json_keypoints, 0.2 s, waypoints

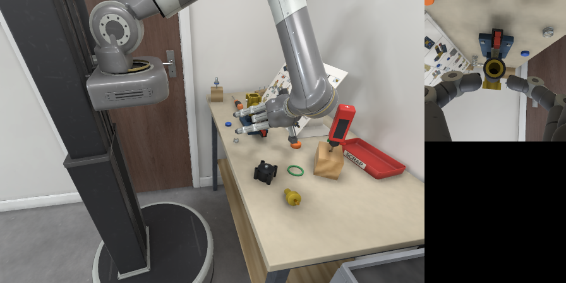R 513 -70 940, 11 79 -61, -99 11 -4, 34, tips 0 -31 157, 30 124 157, 0 26 159, -30 121 160. Base. Camera 124 -681 1295, 22 81 -54, 96 -28 -1
{"arm": {"points": [499.7, -164.7, 1013.0, 539.3, -73.0, 941.3, 486.1, -67.4, 939.1], "thumb": [0.0, -30.7, 157.1], "index": [30.3, 124.3, 157.4], "middle": [0.0, 26.2, 159.4], "ring": [-30.3, 121.0, 160.4]}, "base": [0.0, 0.0, 0.000]}

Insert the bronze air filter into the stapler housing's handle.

{"arm": {"points": [495.1, -134.3, 1041.4, 527.4, -53.5, 956.8, 492.3, -51.2, 953.1], "thumb": [0.0, -20.7, 154.1], "index": [30.3, 123.3, 158.4], "middle": [0.0, 12.2, 153.4], "ring": [-30.3, 123.0, 158.4]}}
